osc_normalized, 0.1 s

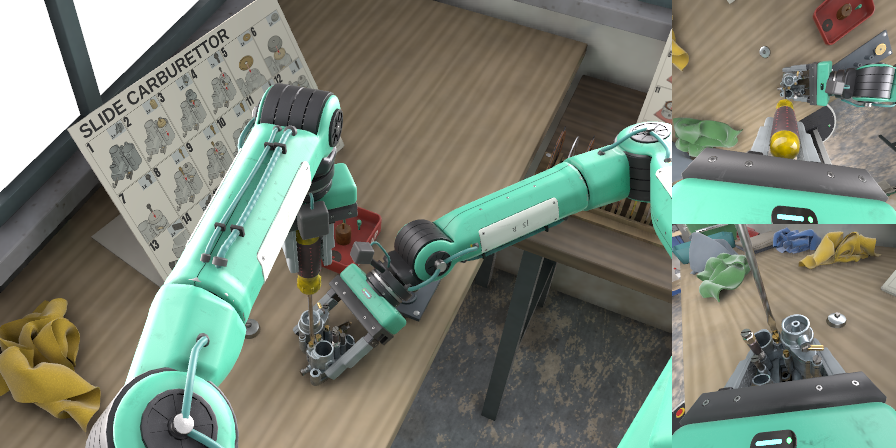R 561 -60 20, 28 84 -47, 95 -32 0, 75. L 557 -46 250, -6 5 -100, -58 -81 0, 31. Base. Camera 139 433 1053, 40 -51 -76, -79 -61 -1

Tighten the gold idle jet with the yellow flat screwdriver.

[0.000, 0.000, 0.000, 0.000, 0.000, 0.000, -0.19, 0.000, 0.002, -0.004, 0.002, 0.000, 0.034, 1.00, 0.000, 0.000, 0.000]
